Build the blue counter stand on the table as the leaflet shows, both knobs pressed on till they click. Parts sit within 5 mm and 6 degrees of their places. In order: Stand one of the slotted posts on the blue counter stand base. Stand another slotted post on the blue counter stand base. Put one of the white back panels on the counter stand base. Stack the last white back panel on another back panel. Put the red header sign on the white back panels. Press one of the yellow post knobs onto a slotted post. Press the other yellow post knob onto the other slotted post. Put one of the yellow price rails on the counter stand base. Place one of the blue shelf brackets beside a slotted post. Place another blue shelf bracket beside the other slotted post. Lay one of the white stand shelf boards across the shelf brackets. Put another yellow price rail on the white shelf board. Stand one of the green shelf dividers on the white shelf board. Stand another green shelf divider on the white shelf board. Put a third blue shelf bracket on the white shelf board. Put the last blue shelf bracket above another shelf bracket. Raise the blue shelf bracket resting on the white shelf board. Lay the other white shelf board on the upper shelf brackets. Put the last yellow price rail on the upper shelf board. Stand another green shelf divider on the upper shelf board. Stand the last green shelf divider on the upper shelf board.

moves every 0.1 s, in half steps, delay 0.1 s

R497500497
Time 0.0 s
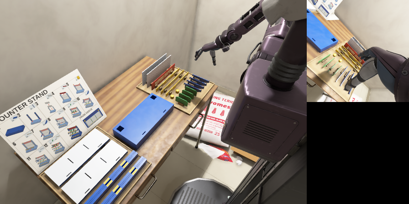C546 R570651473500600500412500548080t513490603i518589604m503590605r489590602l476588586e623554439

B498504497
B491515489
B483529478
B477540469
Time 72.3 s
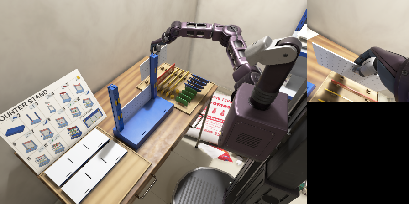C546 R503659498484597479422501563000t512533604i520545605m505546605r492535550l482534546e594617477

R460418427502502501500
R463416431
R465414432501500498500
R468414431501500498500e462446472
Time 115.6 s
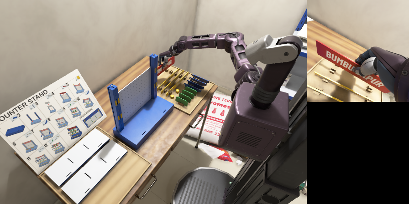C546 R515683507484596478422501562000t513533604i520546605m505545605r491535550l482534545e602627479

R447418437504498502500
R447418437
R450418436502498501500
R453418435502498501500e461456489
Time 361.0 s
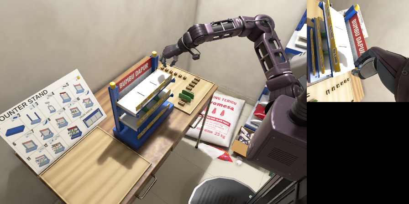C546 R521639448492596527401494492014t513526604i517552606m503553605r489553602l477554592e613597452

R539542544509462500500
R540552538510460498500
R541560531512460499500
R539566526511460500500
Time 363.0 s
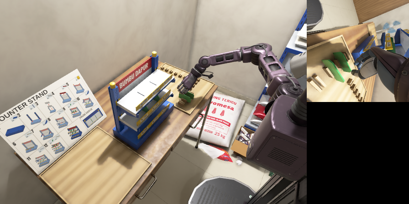C546 R546697465463589527453507412014t513526604i517552606m503553605r489553602l477554592e631633461

R499514497503500499500
R497530497
R499538497
R499532497
R501526498
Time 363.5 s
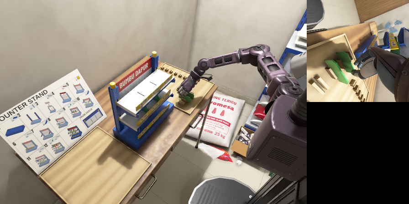C546 R546702465464589527453508412014t513526604i517552606m503553605r489553602l477554592e630635461

R501522498
R501516498
R499510497
R499504497
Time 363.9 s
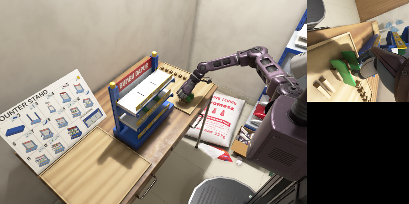C546 R546707465464589527453508412014t513526604i517552606m503553605r489553602l477554592e629637461

hold
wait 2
Rt500505500i500493500m500494500r500495500l500494500
hold
Rt500505500i500493499m500494500r500494500l500494500
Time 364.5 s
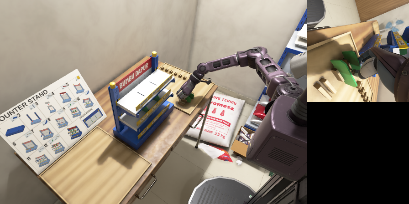C546 R546707465464589527453508412012t513527604i517551606m503552606r489552602l477553592e629637461

Rt500505500i500498499m500494500r500494500l500494499
Rt500501499i500497499m500499499r500492500l500493499
Rt500505498i500496499m501499499
Rt500504498
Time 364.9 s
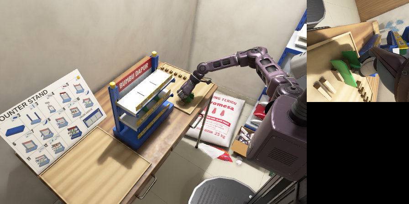C546 R546707465464589527453508412001t513531605i517546605m503544606r489544603l476545592e629637461

Rt500505499i500496499
Rr500498499
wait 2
R501494498t500507498i500496499m500499500
R501486498t501510496i500494498r501498499
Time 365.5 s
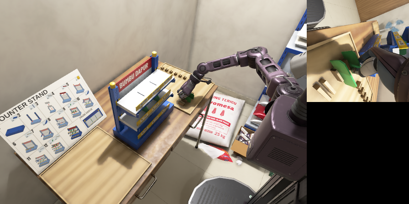C546 R546707465464589527453508412001t513531605i518545605m504545605r489541603l477542591e629637461

R499472497m500499499
R499460497t500507498m500499500l500498501
R498442495
R497422492
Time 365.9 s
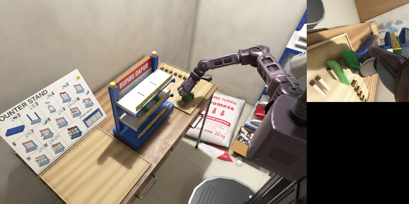C546 R546701465464589527453508412000t513532604i518544606m504544605r489541602l476541592e630635461

R495402487r500499499
R490392482e510454498
R487386476e503450497
R481386474
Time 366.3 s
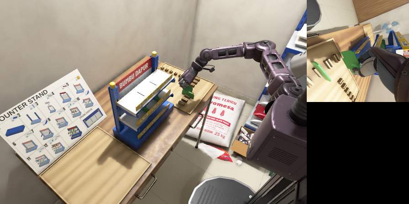C546 R545684463463589528452508412000t513532604i518544606m504544605r489541602l477540592e633629461

R476390471502500501500
R470390469504498502500
R463394466504498502500e468454494
R456396467505500502500e460448491
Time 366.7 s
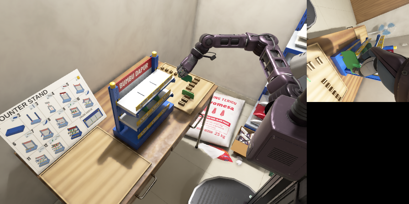C546 R539659457463588529453509412000t513532604i518544606m504544605r489541602l477540592e630620460

R448402465506500505500e453448488
R438408463508498506500
R426420460510498507500
R416436458512498508500
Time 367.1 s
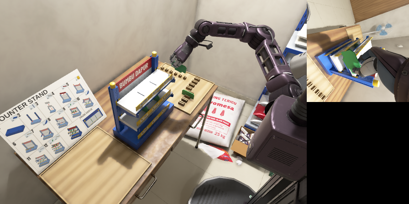C546 R528639450460586533453512412000t513532604i518544606m504544605r489541602l477540592e621609458

R406458455513498510500t501509497i499494498m500499499r500499500
R403480452515496511500e421470466
R407508447515496511500t501511496i499493497
R422528445515498511500r501498499
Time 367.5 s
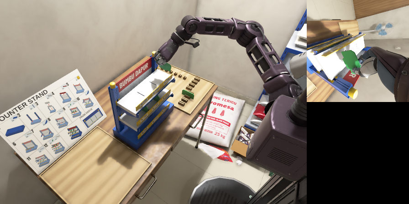C546 R509632442454580539454517413000t513532604i518544606m504543604r489541603l477540592e604602452

R450538451511500509500
R476536461506500505500i499492497
R494526480
R500518491t500506498i499494498r500499500
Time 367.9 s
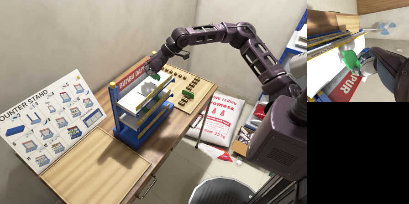C546 R499639433450575544454520414000t513532604i518544606m504543604r490541602l477540592e594602448

R501512498
R499508497
R500504496t500507498
hold
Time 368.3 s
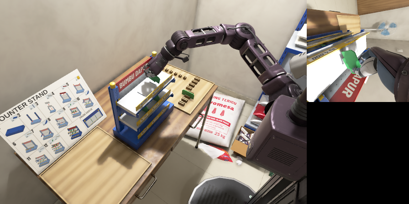C546 R499641433450575544454520414000t513532604i518544606m504543604r489541603l477540592e594603448

hold
Rm500500501
hold
R501502498498498499500
R500510500496498500500
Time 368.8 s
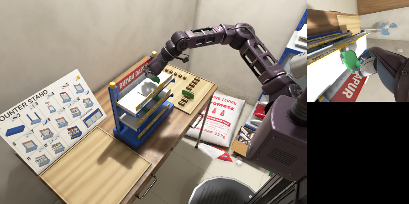C546 R499641433450575544454520414000t513532604i518544606m504544605r489541603l477540592e594603448

R500514500493498501500
R501512498
R500506496
R499502493
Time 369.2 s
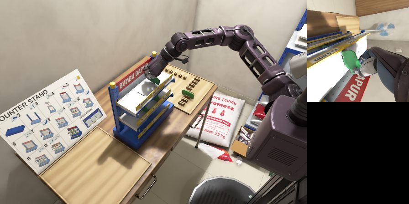C546 R499644433450576541455517412000t513532604i518544606m504544605r489541603l477540592e594605449

R497502492
R496502494
R496502494
R497502492
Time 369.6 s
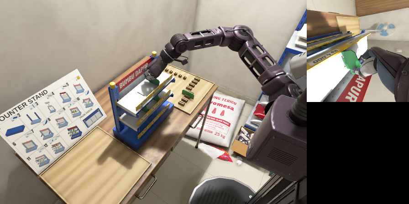C546 R498644432450576541455517412000t513532604i518544606m504544605r489541603l477540592e593606449

hold
R501502494m500499499r501497499
R503502497497502497500
R506502501494502495500
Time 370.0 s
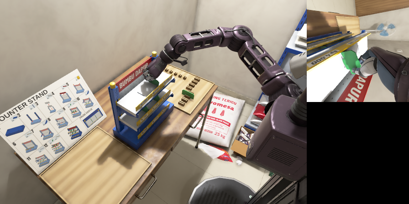C546 R498645432450576541455517412000t513531605i517543605m504544605r489542603l477540592e593606449

R505500502492500494500
R504500502495500498500
hold
hold
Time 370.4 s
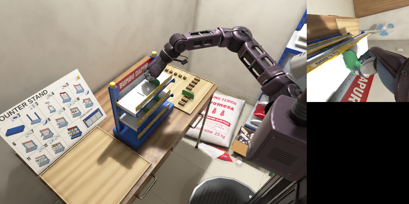C546 R499646432452580538455514412000t513531605i517544606m504543605r490540603l477540592e593607449

R504500500486500502500e507508508
R506504505472502503500
R505506509470502498500
R499510506475500491500
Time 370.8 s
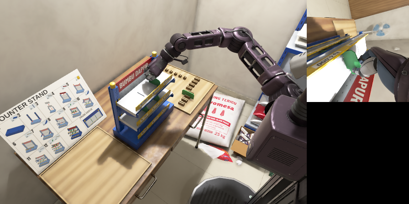C546 R499646432452581533454508411000t513531605i517544606m504543605r490540603l477540592e595609450

R497512503484500491500t501509497i500494498r500499499
R495512502493500492500t502510496i500493497
R496510500t502511496m500499499
R496508500i499492497
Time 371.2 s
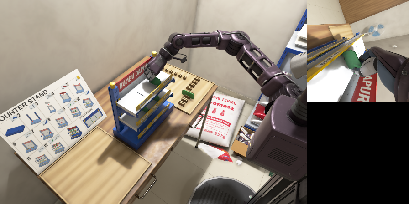C546 R499647433455587520454497411000t513532604i518544606m504543605r490541603l477540592e593613451

Rt501510497
R497508501
hold
hold
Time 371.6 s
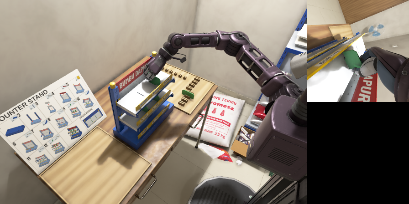C546 R499647434456588520454497411000t513532604i518543606m504543604r490541603l477540592e592613451

hold
R502504495509502500500
R503502493513504499500
R502506495504504495500
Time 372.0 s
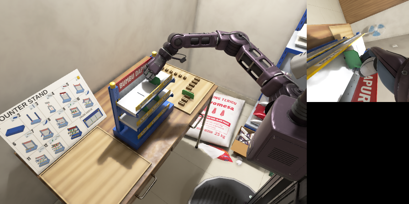C546 R499648434456587521454498411000t513532604i518543606m504543604r490541603l477540592e592612451

R498508499491502491500
R497508503489500491500t501508497i499493497
R497506501494500493500t501507498i499494498m500500501
R498504499
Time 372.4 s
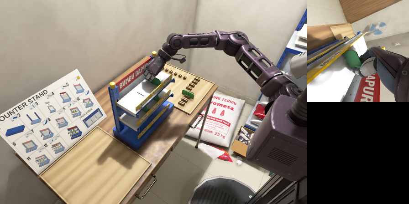C546 R499649434461590520452499412000t513532604i518544606m504543604r490541603l477540592e591613450

R496502498
R496502500500500500500m500499499
Rt501508497i500493497
Rt501509497
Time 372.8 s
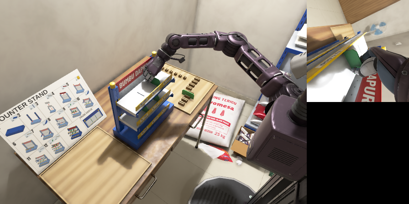C546 R499650434462590520452499412000t514532604i517544606m504543605r490541602l477540592e590613449

Rt501510497i499492497
Rt500510497
hold
hold
Rt500505499i500496499r500499500
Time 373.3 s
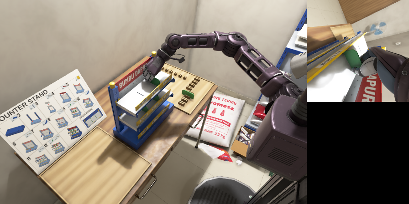C546 R499650434462590520452499412000t514532604i517544606m504543605r490541602l477540592e590613449

Rt501500500i501500500m500499500r500499500
Rt500498500i500502500m500502500r500502500l500502500
Rt500496500i500506501m500505500r500505500l500504500
Rt499494499i500507499m500508500r500511500l500512500
R501498498t499494500i500512499m500507501r500508499
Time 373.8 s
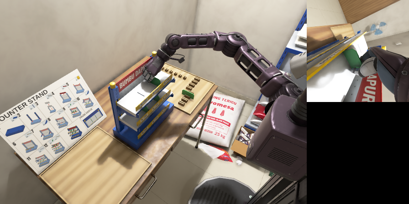C546 R498650434462590520452499412001t514530605i517544606m504544604r490542603l477540592e590613449

Rt499498500r500507500l500508500
Ri500505499r500504500l500506500
Ri500499500m500501500
hold
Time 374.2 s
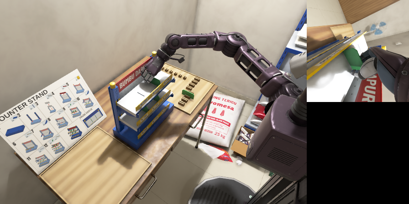C546 R498650434462590520452499412015t513525605i517555605m504552605r490552602l476552592e590613449

R502494496
R502490496
R500482496
R499472497
